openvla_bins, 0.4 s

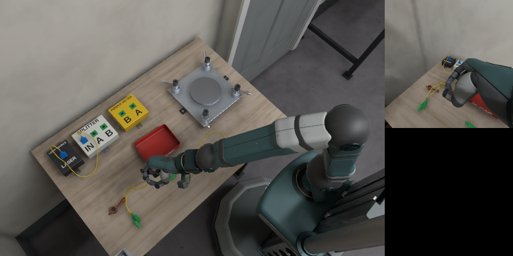R -135 176 1019, -42 75 52, -78 -59 23, 0, tips 17 41 107, 19 51 109, 7 45 63. Base. Camera 1199, 6 -42 -91

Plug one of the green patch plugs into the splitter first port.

102 114 186 127 135 142 0 128 128 128 128 128 128 128 128 128 128 128 128
